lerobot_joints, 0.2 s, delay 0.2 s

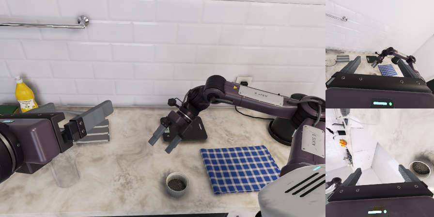R joints 127 76 -123 103 -52 48 -36, 487 -241 226, 11 77 -63, -12 -62 -78, 110. L joints 100 49 -35 106 -68 26 -56, 436 51 592, 31 -91 -27, -87 -39 32, 110. Torso joints 778. Camera 147 181 843, 49 -60 -64, -74 -67 5
{"right_j1.pos": 126.6, "right_j2.pos": 76.4, "right_j3.pos": -123.3, "right_j4.pos": 103.4, "right_j5.pos": -52.0, "right_j6.pos": 47.5, "right_j7.pos": -35.7, "right_grip.pos": 100, "left_j1.pos": 99.8, "left_j2.pos": 49.1, "left_j3.pos": -35.3, "left_j4.pos": 105.6, "left_j5.pos": -68.0, "left_j6.pos": 26.5, "left_j7.pos": -55.7, "left_grip.pos": 100, "t1.pos": 777.6}

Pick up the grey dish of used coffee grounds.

{"right_j1.pos": 129.6, "right_j2.pos": 78.1, "right_j3.pos": -123.3, "right_j4.pos": 121.4, "right_j5.pos": -65.8, "right_j6.pos": 18.5, "right_j7.pos": -24.9, "right_grip.pos": 100, "left_j1.pos": 99.8, "left_j2.pos": 49.1, "left_j3.pos": -35.4, "left_j4.pos": 105.5, "left_j5.pos": -68.0, "left_j6.pos": 26.4, "left_j7.pos": -55.8, "left_grip.pos": 100, "t1.pos": 777.7}
